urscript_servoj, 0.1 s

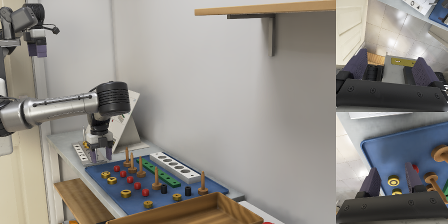R joints 104 44 -119 126 87 -69 -1, 411 -185 62, 1 0 -100, 99 -17 0, 52. L joints 132 38 -78 112 138 -109 86, 309 140 468, 0 0 -100, 0 -100 0, 94. Torso joints 291. Base. Camera -292 -1592 596, 58 78 -22, 80 -60 -3
servoj([1.8163, 0.7765, -2.0751, 2.1920, 1.5174, -1.1976, -0.0226]) # right
rq_move(114) # right
servoj([2.3063, 0.6594, -1.3578, 1.9542, 2.4034, -1.8951, 1.5068]) # left
rq_move(0) # left
set_torso([0.291])
set_base([0.000, 0.000, 0.0000])

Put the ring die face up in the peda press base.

servoj([1.8245, 0.8936, -2.1180, 2.2319, 1.4804, -1.2048, -0.1057]) # right
servoj([2.3073, 0.6588, -1.3576, 1.9520, 2.4037, -1.8975, 1.5057]) # left
